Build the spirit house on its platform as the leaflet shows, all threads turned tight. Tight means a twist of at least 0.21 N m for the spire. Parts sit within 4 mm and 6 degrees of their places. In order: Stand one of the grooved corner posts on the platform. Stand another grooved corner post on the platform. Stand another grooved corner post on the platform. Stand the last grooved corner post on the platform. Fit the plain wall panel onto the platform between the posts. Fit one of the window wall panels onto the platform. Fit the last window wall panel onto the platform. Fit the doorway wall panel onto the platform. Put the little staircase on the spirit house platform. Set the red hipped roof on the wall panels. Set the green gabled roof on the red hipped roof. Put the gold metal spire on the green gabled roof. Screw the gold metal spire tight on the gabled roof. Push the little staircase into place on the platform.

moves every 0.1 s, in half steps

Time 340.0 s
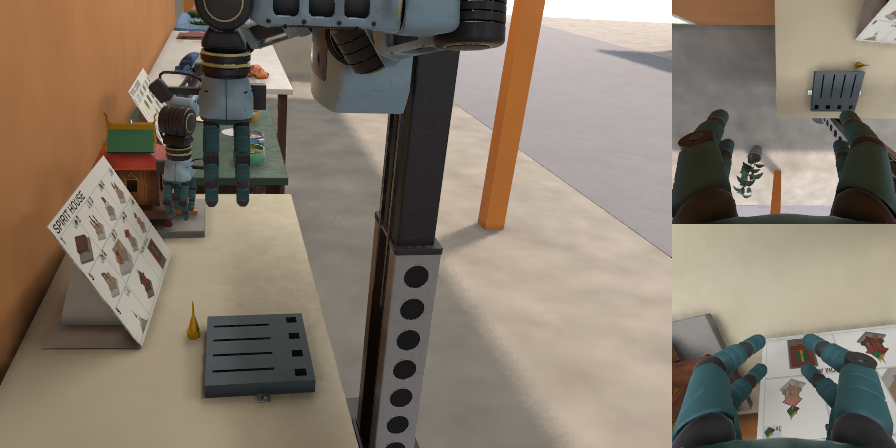C524 R418654607500600500498500400038t518473631i519527631m481527631r481473631e443559667 L471572445500600500485500599112t519566631i519434631m481434631r481566631e546517461

hold
hold
R499500503
hold
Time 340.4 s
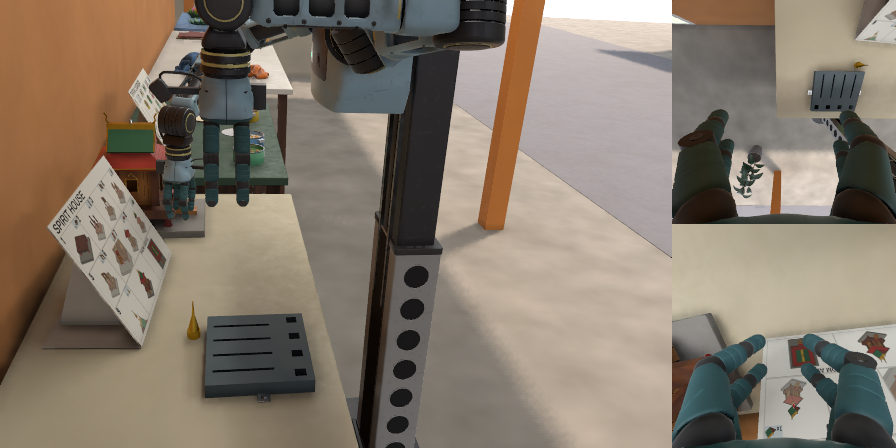C524 R418654607500600500498500400038t518473631i519527631m481527631r481473631e443559667 L471572445500600500485500599112t519566631i519434631m481434631r481566631e546517461

hold
hold
B500500503
B499501511
B498502524
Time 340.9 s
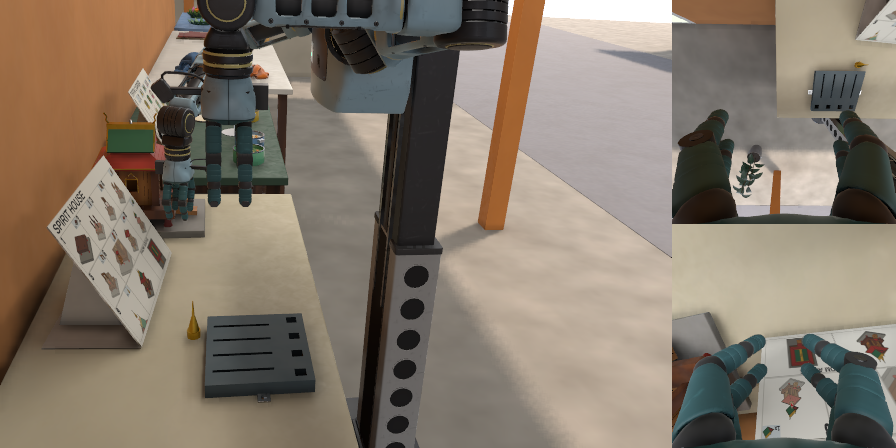C524 R418654606500600500499500400038t518473631i519527631m481527631r481473631e442559666 L473572445500600500484500599112t519566631i519434631m481434631r481566631e548517461

B498504537
B497505549
B496506559
B495506568
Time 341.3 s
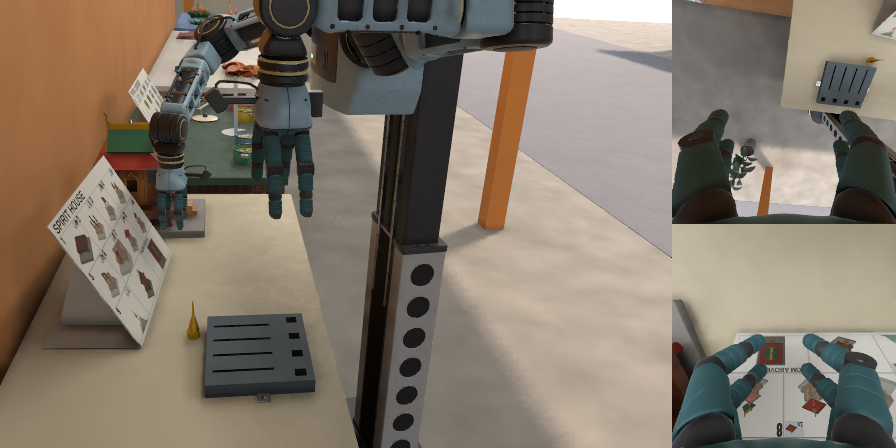C524 R417654590500600500512500401038t518473631i519527631m481527631r481473631e434559653 L493572437500600500471500596112t519566631i519434631m481434631r481566631e565517463

B495507575
B495508579
B495508581
B495507581
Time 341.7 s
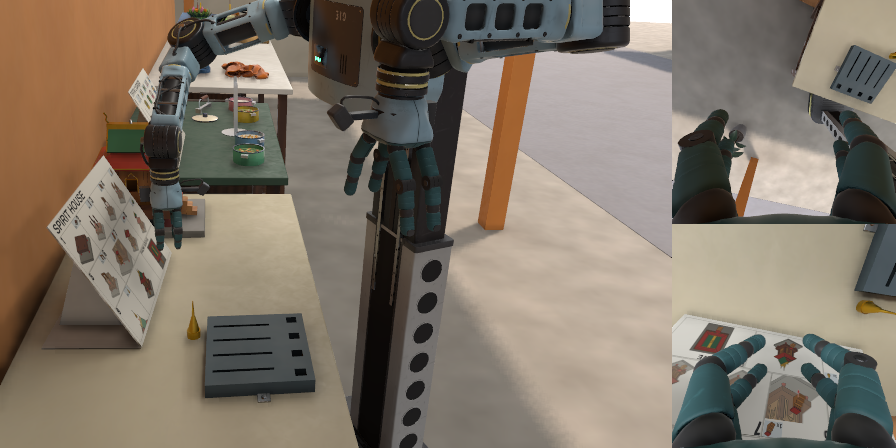C524 R421654563500600500533500406038t518473631i519527631m481527631r481473631e423559628 L528572431500600500451500587112t519566631i519434631m481434631r481566631e593517472

B495507579
B495507574
B495507567
B496506558
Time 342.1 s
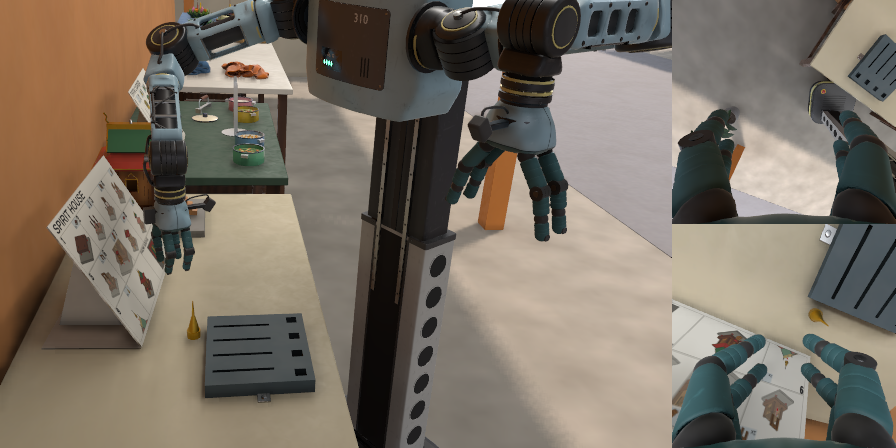C524 R430654538500600500552500415038t518473631i519527631m481527631r481473631e418559603 L563572432500600500433500574112t519566631i519434631m481434631r481566631e617517486

B497504548
B498503536
B498502523
B499501510
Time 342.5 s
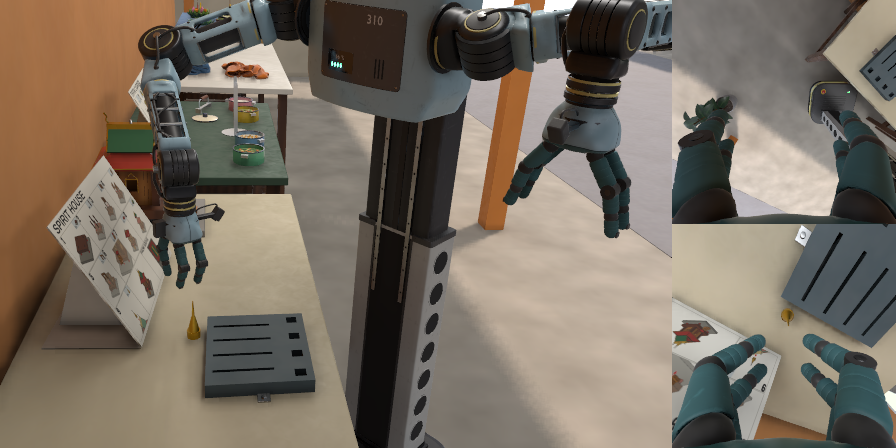C524 R437654526500600500562500421038t518473631i519527631m481527631r481473631e418559589 L580572435500600500425500567112t519566631i519434631m481434631r481566631e629517495

hold
hold
hold
R501498502
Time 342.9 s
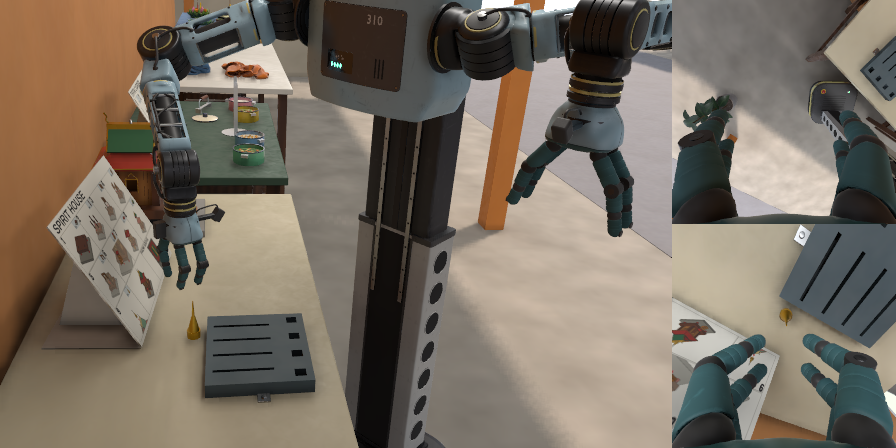C524 R437654526500600500562500421038t518473631i519527631m481527631r481473631e418559589 L581572436500600500425500566112t519566631i519434631m481434631r481566631e629517495

hold
hold
hold
hold
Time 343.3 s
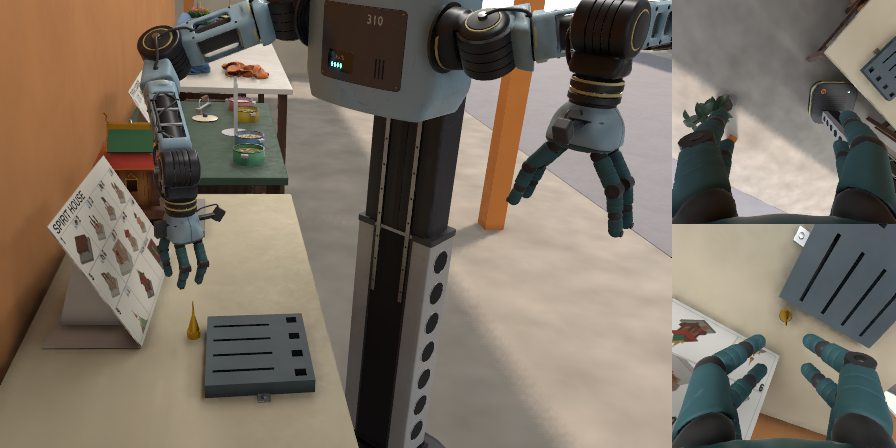C524 R437654526500600500562500421038t518473631i519527631m481527631r481473631e418559589 L581572436500600500425500566112t519566631i519434631m481434631r481566631e629517496

R500510502
R500522500
R500538498500498500500
R501546496
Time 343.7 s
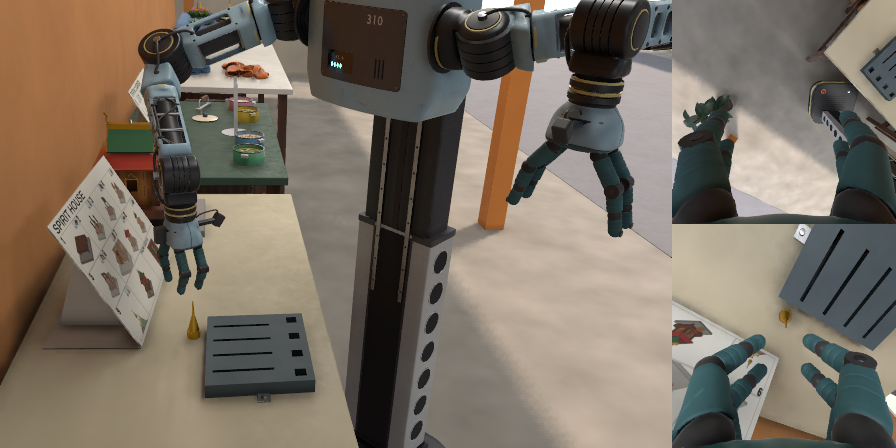C524 R437657526500600500562500422038t518473631i519527631m481527631r481473631e419560588 L581572436500600500425500566112t519566631i519434631m481434631r481566631e629517495

R503546497
R500538498
R502526500
hold
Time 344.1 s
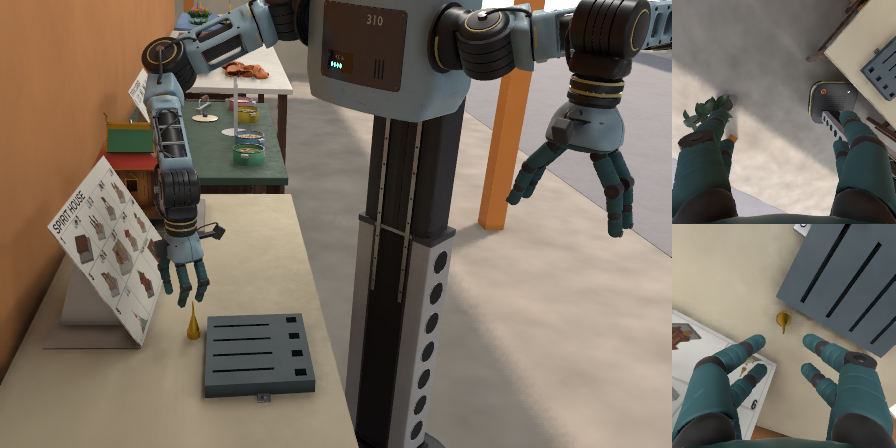C524 R437663525500600500562500422038t518473631i519527631m481527631r481473631e421564585 L581572436500600500425500566112t519566631i519434631m481434631r481566631e629517495

R500504502
hold
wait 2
R500516502
R500536502
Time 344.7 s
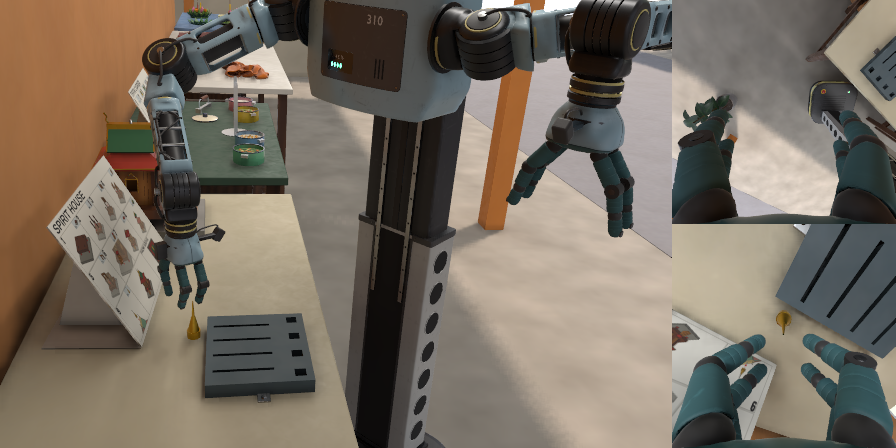C524 R437665525500600500562500422038t518473631i519527631m481527631r481473631e421564585 L581572436500600500425500566112t519566631i519434631m481434631r481566631e629517495

R501562502
R501578502
R501588504
R499588504
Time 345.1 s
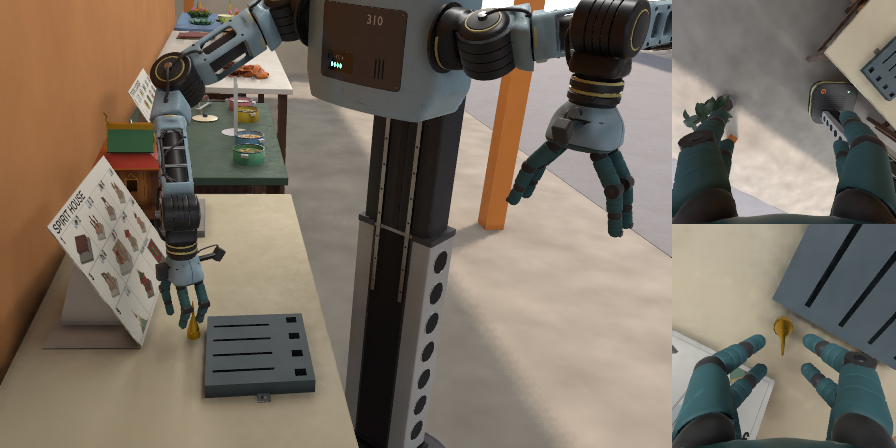C524 R437677525500600500562500422038t518473631i519527631m481527631r481473631e426571582 L581572436500600500425500566112t519566631i519434631m481434631r481566631e629517495

R500578502
R500564502t500505500i500495500m500494500r500505500e537534476
R500542502t500511500i500489500m500488500r500511500
Rt500511500i500489500
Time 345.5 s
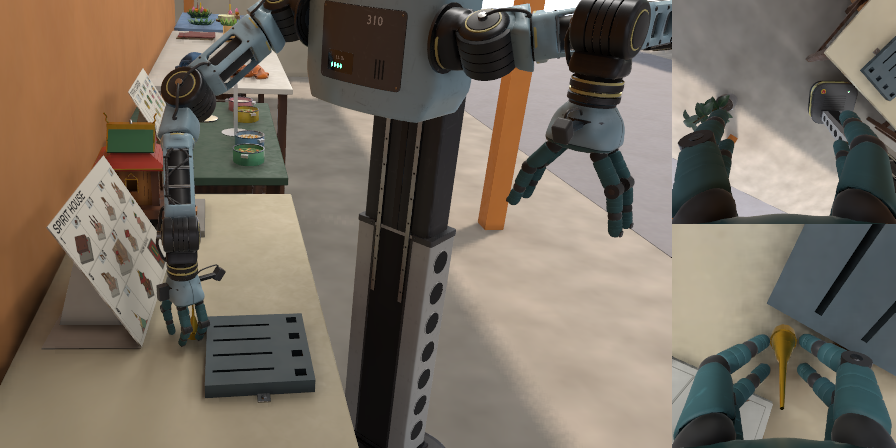C524 R437687525500600500563500422025t518480631i519521631m481521631r481478631e432577578 L581572436500600500425500566112t519566631i519434631m481434631r481566631e629518496

R500506502498498500500t500501500i500497500m500497500r500502500
Rt500502499i500494498m500496498r500504499
Rt500506497i500488495m500491496r500509496
R499498504t500508497i500487495m500489495r500511496
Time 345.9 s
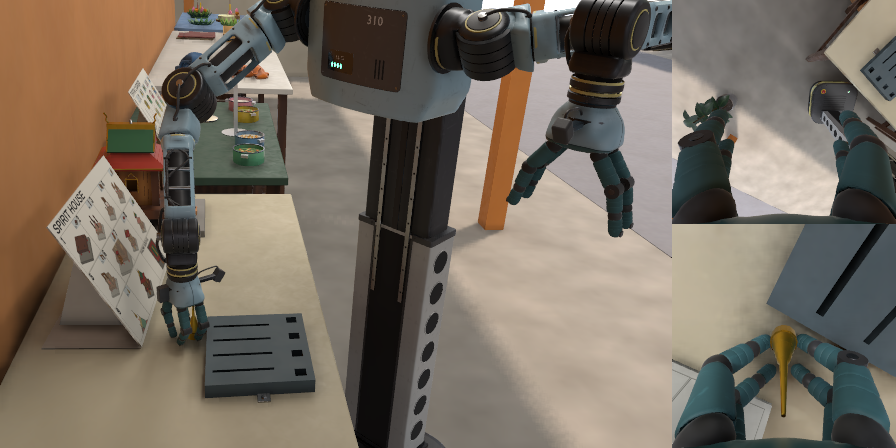C524 R437687525500600500563500422022t518481630i519519630m481513629r481486629e432577578 L581572436500600500425500566112t519566631i519434631m481434631r481566631e629518495

R499482504t500510497i500486495m500489496r500511496
R499464506
R491446520t500510497r500504499
R480434542i500486495m500499500
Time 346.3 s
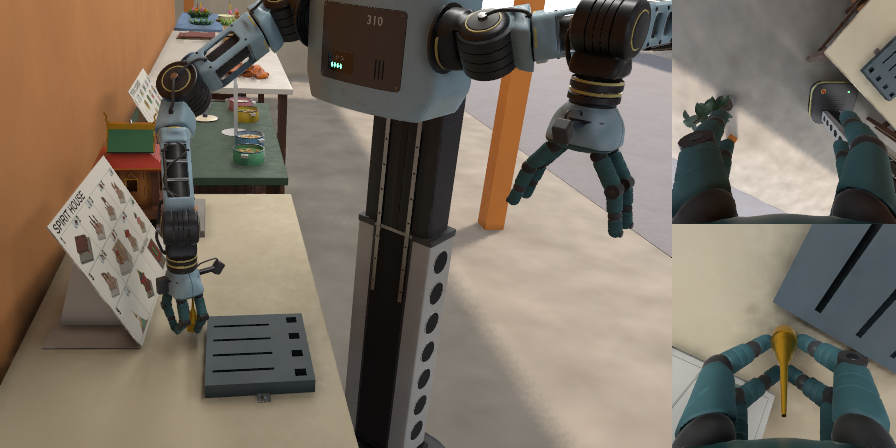C524 R436682526500600500563500423021t518482630i519519630m481506626r481492627e429575580 L581572436500600500425500566112t519566631i519434631m481434631r481566631e629518496

R466424574m500499500
R453416602500498500500
R444412624e442420622
R441410636502496499500
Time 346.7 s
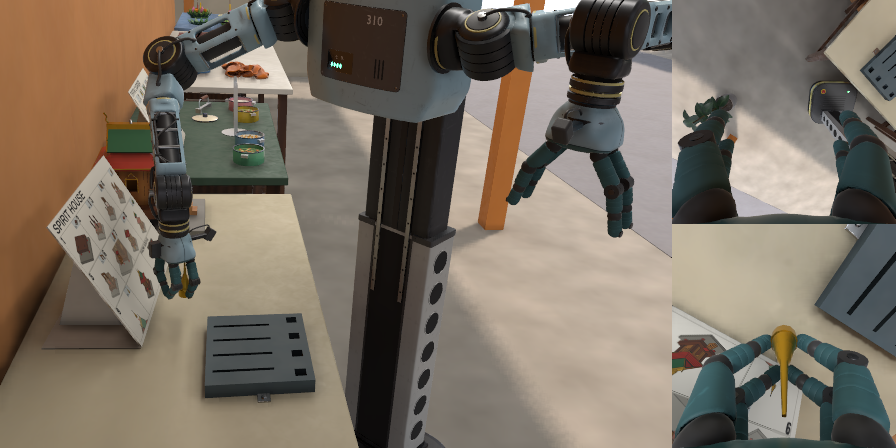C524 R429669541499600499564500423021t518482630i519519630m481507627r481493627e419565596 L581572436500600500425500566112t519566631i519434631m481434631r481566631e629518496

R442410642502496499500
R443412645502496499500
R443414645500496498500
R445414647500494498500
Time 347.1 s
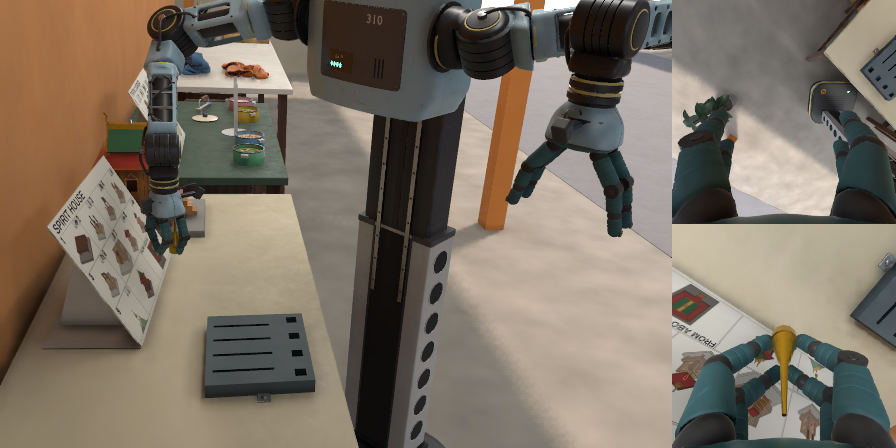C524 R419655564500600499566499425021t518482630i519519630m481507627r481493627e416551619 L581572436500600500425500566112t519566631i519434631m481434631r481566631e629517495

R443414647
R445414647502494499500
R443414647502494500500
R443414645502494500500
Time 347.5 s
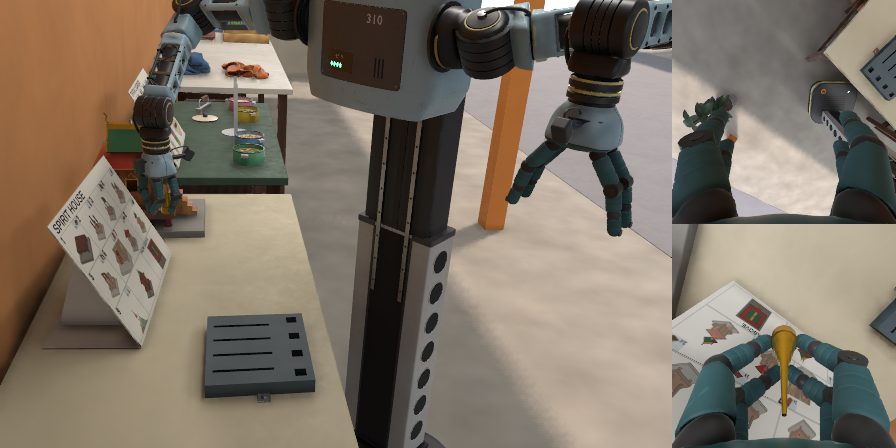C524 R410641586500600499568499427021t518482630i519519630m481507627r481493627e425540642 L581572436500600500425500566112t519566631i519434631m481434631r481566631e629517495

R441414644502494500500e595456609
R439416646e600464591
R437416645500494498500e594472574
R432418646e583476557
